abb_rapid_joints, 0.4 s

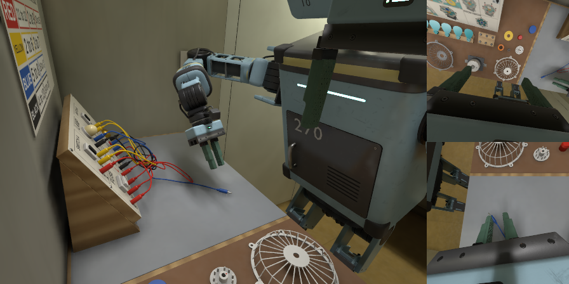R joints 118 67 -113 134 108 -54 -51, 309 -177 112, -16 52 -84, 96 29 -1, 22. L joints 149 47 -98 109 122 -101 63, 398 220 370, 0 0 -100, 0 -100 0, 110. Torso joints 462. Base. Camera 621 319 441, -47 -79 -41, -87 48 7
T_ROB_R: MoveAbsJ [118.2,66.8,-113.1,133.6,108.2,-53.6,-51.2], vmax, fine, tool0;
T_ROB_R: g_MoveTo 22.3;
T_ROB_L: MoveAbsJ [148.5,46.9,-97.9,108.6,122.0,-101.1,63.1], vmax, fine, tool0;
T_ROB_L: g_MoveTo 110.0;
Set_torso [462.3];
Set_base [0.0,0.0,0.0];

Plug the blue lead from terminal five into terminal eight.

T_ROB_R: MoveAbsJ [108.3,61.3,-114.2,125.7,113.7,-56.1,-78.2], vmax, fine, tool0;
T_ROB_L: MoveAbsJ [148.5,46.9,-98.0,108.7,122.0,-101.0,63.1], vmax, fine, tool0;
